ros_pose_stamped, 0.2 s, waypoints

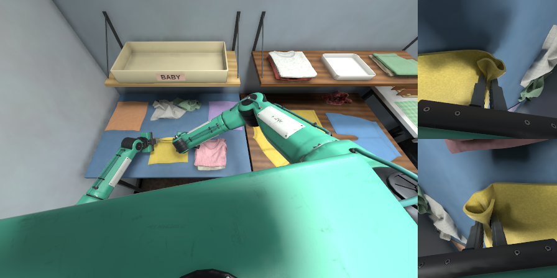R 583 88 38, 60 13 -79, -79 22 -57, 13. L 608 229 39, 52 -34 -78, 81 -7 58, 8. Base. Camera 121 -10 807, 49 -9 -87, -18 -98 0
right_pose: {position: {x: 0.5830, y: 0.0877, z: 0.0375}, orientation: {x: -0.606, y: 0.727, z: -0.150, w: 0.287}}
right_gripper: {position: 0.0133}
left_pose: {position: {x: 0.6076, y: 0.2287, z: 0.0393}, orientation: {x: 0.726, y: 0.603, z: 0.097, w: 0.316}}
left_gripper: {position: 0.0083}
base: {forward: 0.0000, left: 0.0000, turn_left: 0.000}

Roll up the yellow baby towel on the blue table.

right_pose: {position: {x: 0.5770, y: 0.0889, z: 0.0351}, orientation: {x: -0.592, y: 0.712, z: -0.195, w: 0.324}}
right_gripper: {position: 0.0114}
left_pose: {position: {x: 0.6021, y: 0.2299, z: 0.0369}, orientation: {x: 0.710, y: 0.590, z: 0.135, w: 0.360}}
left_gripper: {position: 0.0070}
base: {forward: -0.0001, left: -0.0002, turn_left: 0.000}
